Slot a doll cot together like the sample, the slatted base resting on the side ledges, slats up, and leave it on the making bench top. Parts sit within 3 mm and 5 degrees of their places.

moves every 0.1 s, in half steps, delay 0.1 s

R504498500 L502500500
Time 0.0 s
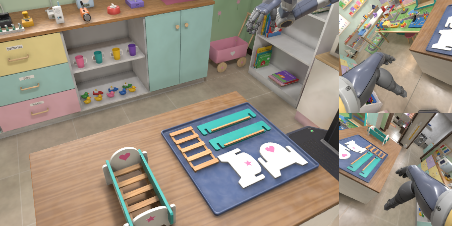C541 R604630541496599486411490456096t515488623i521606624m504606625r487607622l472604602e651640606 L688651442493600500515501599096t515512623i521394624m504394625r487393622l472396602e704633537

B501499501
B502495502
B504491504
B506486507
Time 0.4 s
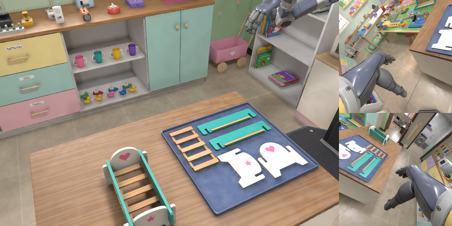C541 R603630540496599486411490456096t515488623i521606624m504606625r487607622l472604602e650640606 L687652442493600500515501599096t515512623i521394624m504394625r487393622l472396602e703633538

R498500502 L500498502 B508482510
B511477512
B513473514
B515468516
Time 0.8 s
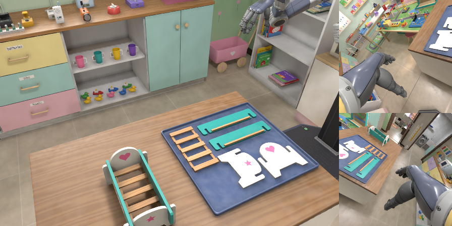C541 R596630542496599486412490453096t515488623i521606624m504606625r487607622l472604602e642640609 L683651447493600500511501599096t515512623i521394624m504394625r487393622l472396602e697633542

B516465518
B518461520
B520457522
B522454524
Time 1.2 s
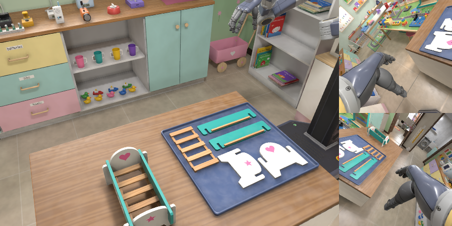C541 R583630545497599486415490448096t515488623i521606624m504606625r487607622l472604602e627640614 L676651455493600499506501600096t515512623i521394624m504394625r487393622l472396602e685633550

B523451525
B525448527
B526445528
B527442530
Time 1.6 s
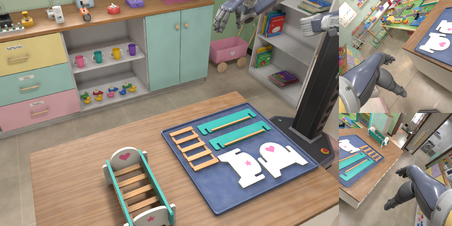C541 R565630547498599486419490442096t515488623i521606624m504606625r487607622l472604602e604640619 L665651465493600499498501600096t515512623i521394624m504394625r487393622l472396602e667633560

B529440531
B530438532
B530437532
B531436533
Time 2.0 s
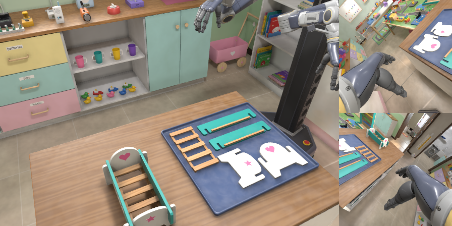C541 R543630548500599485425490434096t515488623i521606624m504606625r487607622l472604602e575640624 L650651476493600498488501599096t515512623i521394624m504394625r487393622l472396602e644633570

B532434534
B532433535
B532433535
B533433535
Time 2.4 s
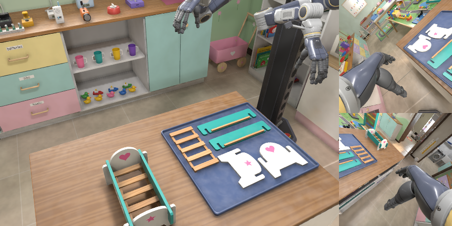C541 R520630547501599485433490427096t515488623i521606624m504606625r487607622l472604602e544640625 L634651486494600498478501598096t515512623i521394624m504394625r487393622l472396602e617633580

B533433535
B532434534
B531435533
B531436533
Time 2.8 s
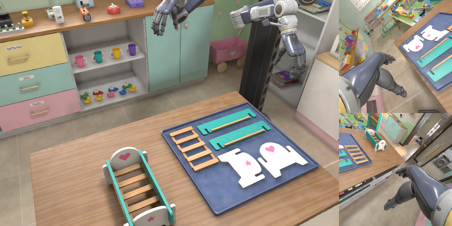C541 R496630543503599486441490420096t515488623i521606624m504606625r487607622l472604602e512640623 L616651494494600497468501595096t515512623i521394624m504394625r487393622l472396602e590633586

B531437533
B530439532
B528441531
B527443529
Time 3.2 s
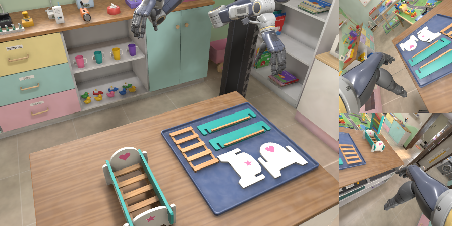C541 R474630537504599486449490415096t515488623i521606624m504606625r487607622l472604602e482640619 L598651501494600496459501591096t515512623i521394624m504394625r487393622l472396602e563633589

B526445528
B524448527
B523452525
B522455523
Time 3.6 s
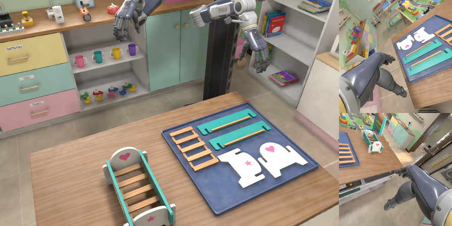C541 R456630531505599486456490411096t515488623i521606624m504606625r487607622l472604602e456640612 L583651505495600496451501587096t515512623i521394624m504394625r487393622l472396602e540633590

B520458522
B517462520
B516466518
B514469515
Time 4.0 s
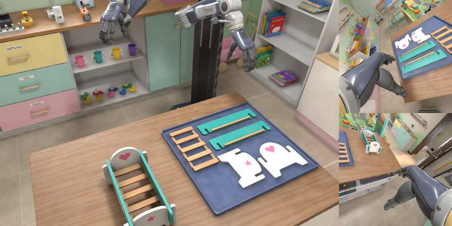C541 R443630524506599487462490408096t515488623i521606624m504606625r487607622l472604602e437640605 L571651506495600496445501584096t515512623i521394624m504394625r487393622l472396602e522633588

R504498502 B512473513
B510478511
B508483509
B506487507
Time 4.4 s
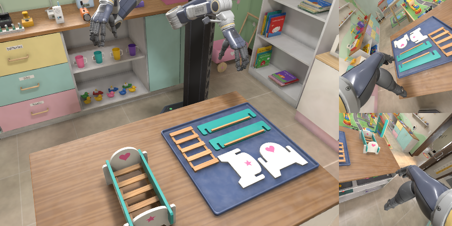C541 R435630521507599487466490407096t515488623i521606624m504606625r487607622l472604602e425640601 L563651508495600495442501582096t515512623i521394624m504394625r487393622l472396602e510633587

B504492505
hold
hold
hold
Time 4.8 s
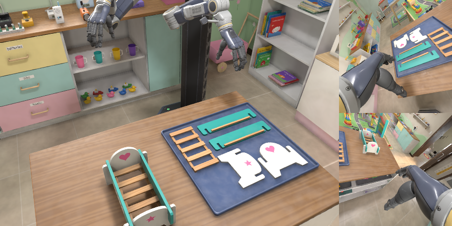C541 R433630519507599487467490406096t515488623i521606624m504606625r487607622l472604602e421640599 L562651508495600495441501581096t515512623i521394624m504394625r487393622l472396602e507633587

B502499500
B507498500
B517495500
B527492500
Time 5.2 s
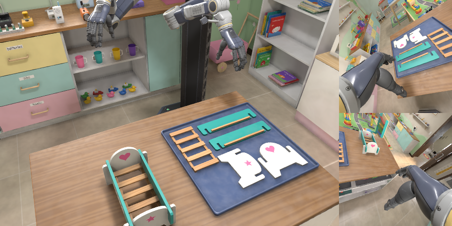C541 R432629518507599487467490406096t515488623i521606624m504606625r487607622l472604602e420640598 L561651507495600495441501581096t515512623i521394624m504394625r487393622l472396602e506633586

B536490500
B542488500
B548486500
B551485500
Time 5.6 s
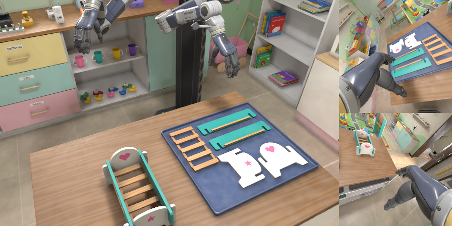C541 R422630504507599487467490406096t515488623i521606624m504606625r487607622l472604602e411640586 L550652492495600495441501581096t515512623i521394624m504394625r487393622l472396602e497633574

B553485500
B553485500
B551485500
B546486500
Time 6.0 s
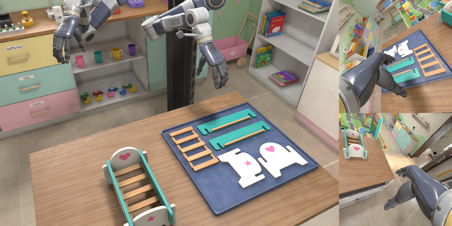C541 R407630485507599487467490406096t515488623i521606624m504606625r487607622l472604602e397640567 L536651473495600495441501581096t515512623i521394624m504394625r487393622l472396602e482633555

B540489499
B532491499
B524493500
B514496501
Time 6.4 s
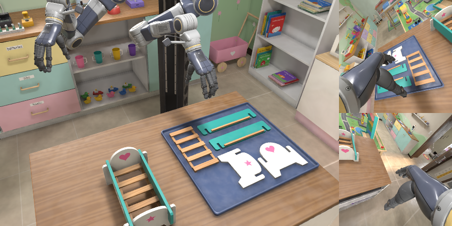C541 R396630471507599487467490406096t515488623i521606624m504606625r487607622l472604602e385640553 L525652460495600495442501581096t515512623i521394624m504394625r487393622l472396602e471633540

hold
hold
B500500500
R502506500e500506498 L502506500e500506498
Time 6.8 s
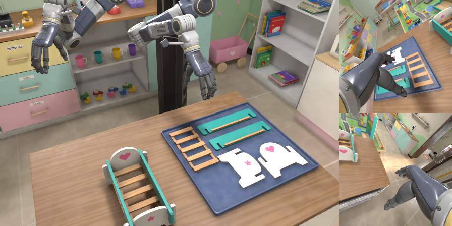C541 R395629470507599487467490406096t515488623i521606624m504606625r487607622l472604602e383640550 L524651459495600495441501581096t515512623i521394624m504394625r487393622l472396602e469633537

R498524496e500520498 L498522496e500522498
R500538498e500536500 L500538498e500538498
R502544502e502544500 L502546502e502544500
R504544504e502546502 L504546504e502544502
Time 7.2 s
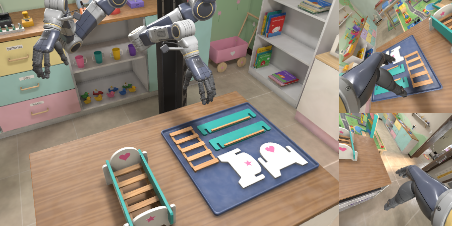C541 R395635469507599487467490406096t515488623i521606624m504606625r487607622l472604602e383644550 L524656458495600495441501581096t515512623i521394624m504394625r487393622l472396602e469637537

R504536504e500540498 L504538502e500540498
R502524502e498526496 L502524502e498528494
R502508500
hold
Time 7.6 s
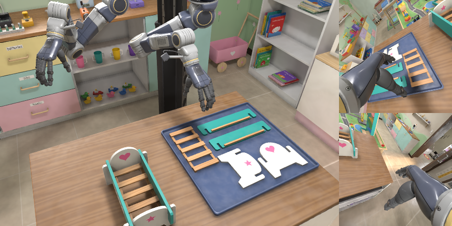C541 R395643470507599487467490406096t515488623i521606624m504606625r487607622l472604602e383653550 L524665458495600495441501581096t515512623i521394624m504394625r487393622l472396602e469646537

hold
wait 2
Li500499500
Lt500505498i500493497m500497498r500499500
Lt500513493i500485492m500489494r500493496l500497498
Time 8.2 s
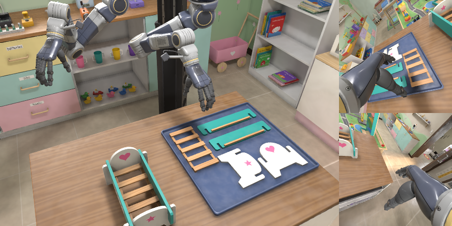C541 R395643470507599487467490406096t515488623i521606624m504606625r487607622l472604602e383653550 L524664458495600495441501581096t515512623i521394624m504394625r487393622l472396602e469646537

Lt501519488i500480487m500483489r500487492l499491494
Lt500519487i500481486m500483488r500484489l498483486
Lt498512489i500489490r500484488l498482484
Lt499506494i500494493m500492493
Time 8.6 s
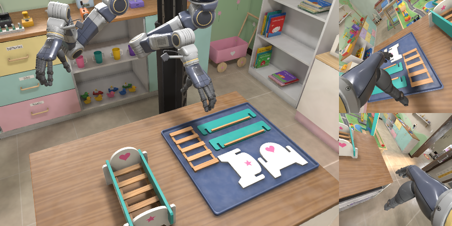C541 R395643470507599487467490406096t515488623i521606624m504606625r487607622l472604602e383653550 L524664458495600495441501581096t516531613i521376614m504378615r487381614l471387596e469646537

Lt500502497i500498497m500495496r500493494
Ll499497497
L506502500t500496504i500505504m500505504r500505504l501503504
L514504497m500505504r500506505
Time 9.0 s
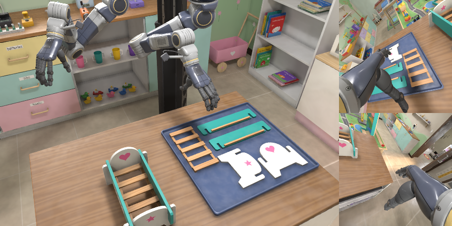C541 R395643470507599487467490406096t515488623i521606624m504606625r487607622l472604602e383653550 L524664458495600495441501581096t515536606i521370607m504370609r487369605l470376585e469646537

L525508492500502500500t500496504i500505504m500505504
L539516485t500496503i500503503m500503503r500502502
L557524478502504500500t500497501i500501500m500501500r500501501
L574528471502504498500t500501499i500501501m500501501
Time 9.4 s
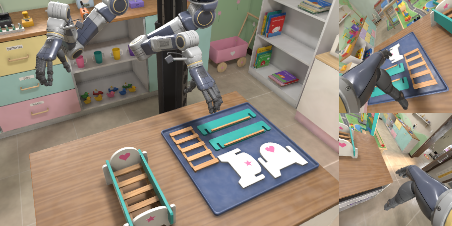C541 R395643470507599487467490406096t515488623i521606624m504606625r487607622l472604602e383653550 L529666456495600496442501582096t515532611i521376612m504376613r487375610l471380590e470647532

L586532468500506498500t500499501i500501501
L590536467500506498500t500492505i500505504m500503502e542514415
L590536467500506498500t500501499i500500501m500500501e548512416
L590534465500506498500t500501499
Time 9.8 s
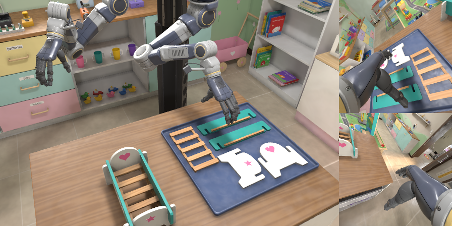C541 R395643470507599487467490406096t515488623i521606624m504606625r487607622l472604602e383653550 L546674449496600497446500584096t515529613i521378614m504377614r487376611l471380590e477650514

L590534465500504498500i500498498m500499499
L590536465500504498500
L588536466500506498500e568508441
L588534466500506498500e570504445
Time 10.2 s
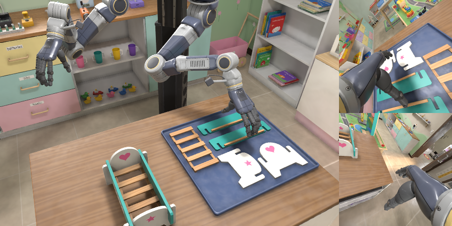C541 R395643470507599487467490406096t515488623i521606624m504606625r487607622l472604602e383653549 L565681441497600499449500586096t515530612i521378613m504377614r487376611l471380590e490653497

L588534464500506498500e573502451
L590536465500504496500e575502456
L586534466500504496500e573500463
L578534468500506498500e570500469
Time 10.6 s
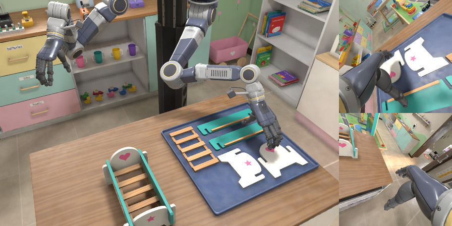C541 R395643470507599487467490406096t515488623i521606624m504606625r487607622l472604602e383653550 L585689433498600500453499588096t515530612i521378613m504377614r487376611l471380590e506653486

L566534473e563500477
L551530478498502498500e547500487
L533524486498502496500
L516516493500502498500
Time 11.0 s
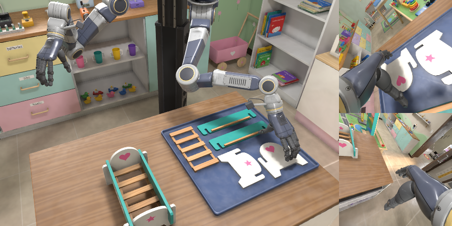C541 R395643469507599487467490406096t515488623i521606624m504606625r487607622l472604602e383653549 L599697427499600500456499590096t515530612i521378613m504377614r487376611l471380590e520653480

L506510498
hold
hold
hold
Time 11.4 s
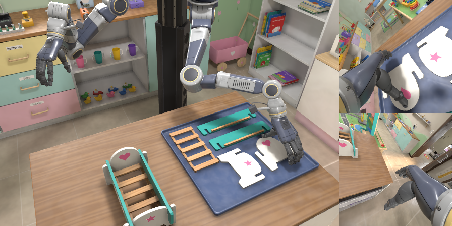C541 R395643469507599487467490406096t515488623i521606624m504606625r487607622l472604602e383653550 L602700426499600500457499590096t515530612i521378613m504377614r487376611l471380590e523653480

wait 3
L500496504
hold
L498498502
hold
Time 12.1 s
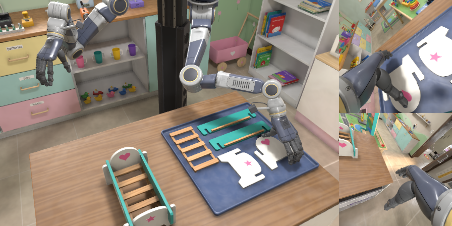C541 R395643469507599487467490406096t515488623i521606624m504606625r487607622l472604602e383653549 L602700426500600500456499590096t515530612i521378613m504377614r487376611l471380590e523653480

hold
L501496508
L499494518500498500500
L496492528500496498500
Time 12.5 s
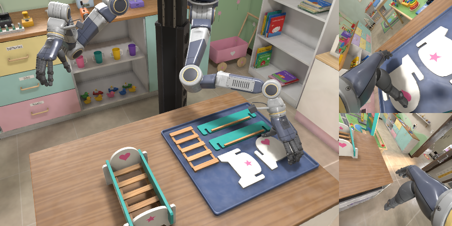C541 R395643469507599487467490406096t515488623i521606624m504606625r487607622l472604602e383653549 L601699427500600500456500590096t515530612i521378613m504377614r487376611l471380590e523653480

L492494535498494498500
L492496535498494500500
L494500532500494500500
L498504522
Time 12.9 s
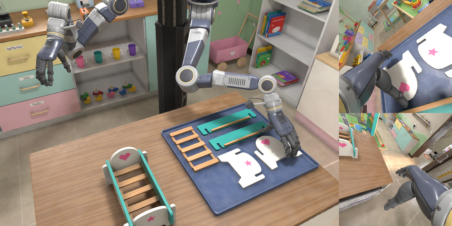C541 R395643470507599487467490406096t515488623i521606624m504606625r487607622l472604602e383653549 L600699433500600499453501588096t515530612i521378613m504377614r487376611l471380590e519656483

L499506514
hold
hold
L500500500
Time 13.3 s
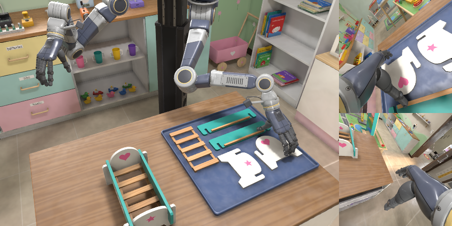C541 R395643469507599487467490406096t515488623i521606624m504606625r487607622l472604602e383653549 L600699436501600500452501588096t515530612i521378613m504377614r487376611l471380590e518657484

hold
hold
L502502500500498500500
L504506496502498498500
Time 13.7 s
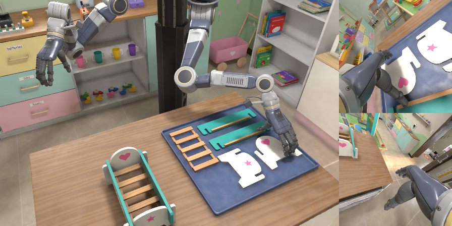C541 R395643469507599487467490406096t515488623i521606624m504606625r487607622l472604602e383653549 L600700436501600500452501587096t515530612i521378613m504377614r487376611l471380590e518657484

L505510492502500496500
L505512492502500494500
L504514496502500496500e496498500
L500514500e498498500
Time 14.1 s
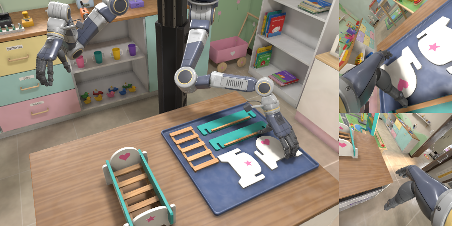C541 R395643469507599487467490406096t515488623i521606624m504606625r487607622l472604602e383653549 L601702434504600501451501587096t515530612i521378613m504377614r487376611l471380590e518658485

L500512500
L500510502
L500508504
L498506504
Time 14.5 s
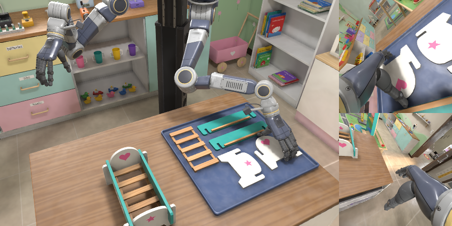C541 R395643470507599487467490406096t515488623i521606624m504606625r487607622l472604602e383653550 L601705434504600502451500587096t515530612i521378613m504377614r487376611l471380590e518658485

L496504506
L497502508
L497500508t500501500
hold
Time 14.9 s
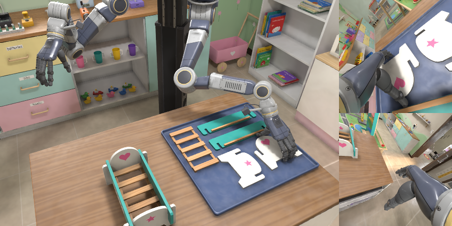C541 R395643469507599487467490406096t515488623i521606624m504606625r487607622l472604602e383653550 L600706435504600502451501587096t515529612i521378613m504377614r487376611l471380590e517659486

L498500504
Lt501500500
hold
L500500502
Lt500499500
hold
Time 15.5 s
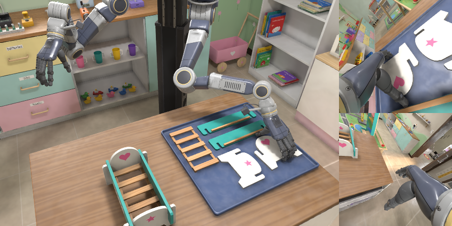C541 R395643470507599487467490406096t515488623i521606624m504606625r487607622l472604602e383653550 L600706435504600502451501587096t516530613i521378613m504377614r487376611l471380590e517659486

Lt500499501i500501501m500502502r500503502l501502502
Lt500498502i500504503m500504504r500506504l501504504
L500500502t500498502m500504504
L500502502t500497501i500504503m500504503l500503503
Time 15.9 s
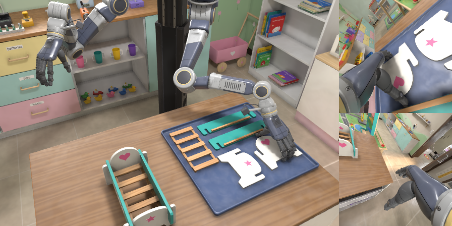C541 R395643470507599487467490406096t515488623i521606624m504606625r487607622l472604602e383653550 L600707435504600502451501587096t515528614i521379614m504379616r487379612l472382591e517659487

L500504502t500497501i500503502r500501501l500502502
Lt500497502
L500506502m500503501r500505504l500505504
Lt500493503i500503502m500505502
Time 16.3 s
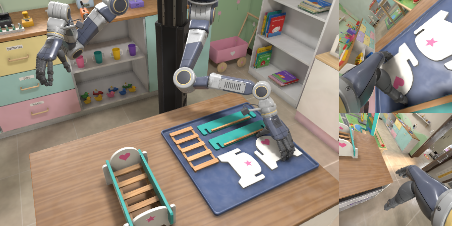C541 R395643470507599487467490406096t515488623i521606624m504606625r487607622l472604602e383653550 L600707435504600501451501587096t515525615i521382617m504381618r487382615l472385595e517660487

Lt500489504i500506502m500506502
Li500505502
Lt500490504i500505502m500507503r500504501l500502501
Lr500505502
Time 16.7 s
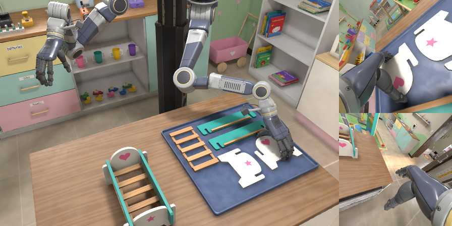C541 R395643470507599487467490406096t515488623i521606624m504606625r487607622l472604602e383653550 L600707435505600501451502587096t516523617i521383617m504382618r487384617l472390598e517660487

Lt499491504i500507503
L500506504r500505502
hold
L500506504
hold
L500504504
hold
L500502504502500500500
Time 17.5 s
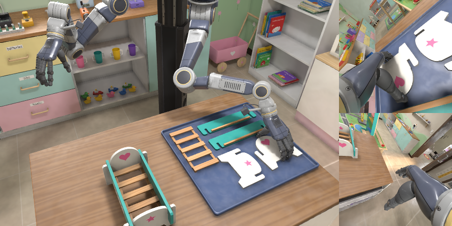C541 R395643470507599487467490406096t515488623i521606624m504606625r487607622l472604602e383653550 L600706435504600501451501587096t516523617i521384617m504383619r487384617l472392599e517660487

L500498504t498490503m501506502r501504501
L500496504502500500500
L500490502504500496500
L502482502503500492500
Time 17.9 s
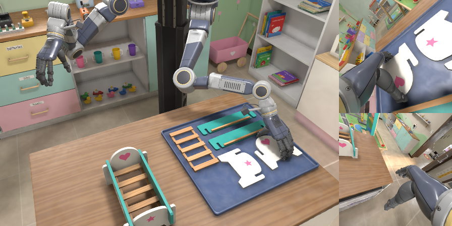C541 R395643469507599487467490406096t515488623i521606624m504606625r487607622l472604602e383653550 L600706436505600502451501587096t516522617i521384617m504383620r488384617l472392599e517660487

L510482501503500492500
L516486501504500494500t497491503i500508503m500505501r500502501
L518496503504500496500
L514504501
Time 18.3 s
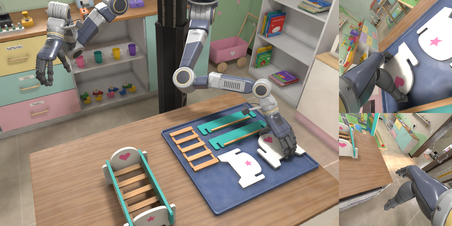C541 R395643470507599487467490406096t515488623i521606624m504606625r487607622l472604602e383653550 L603703435510599505451501587096t515522617i521384617m505383620r488384617l472392599e517659486

L510508503500500498500
L506506504
L502506504t501491503i499504502m499505502r500503501l500501501
L500504502t502498501i500500501m500502502r500502501
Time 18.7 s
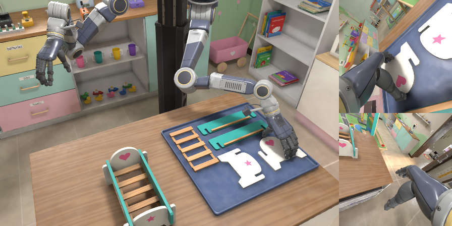C541 R395643470507599487467490406096t515488623i521606624m504606625r487607622l472604602e383653550 L604704435512599505452501588096t513517619i521389620m505387620r488386618l472392599e518660486

Lt501500500i500499500
Li500500501m500503502l500502502
L502506502t501499501i500501501m500503501
L500500502t500499500i500501500m500501500l500501500
L500492504t500499500i500500499m500499499r500499500l500498499
